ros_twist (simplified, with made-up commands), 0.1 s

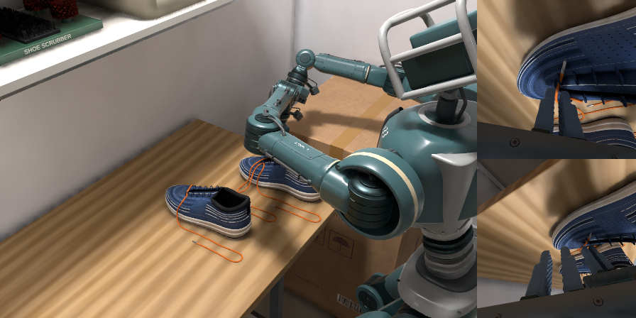R 587 -129 143, -1 61 -80, -99 12 10, 14. L 534 2 96, 13 30 -95, -90 43 1, 8. Base. Camera -278 889 919, 59 -56 -57, -70 -71 -3

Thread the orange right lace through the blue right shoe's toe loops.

right_twist: {linear: {x: 0.000, y: 0.000, z: 0.000}, angular: {x: 0.00, y: 0.00, z: 0.00}}
right_gripper: {position: 0.014}
left_twist: {linear: {x: -0.001, y: 0.003, z: 0.004}, angular: {x: 0.00, y: 0.01, z: -0.12}}
left_gripper: {position: 0.011}
cmd_vel: {linear: {x: 0.000, y: 0.000}, angular: {z: 0.00}}
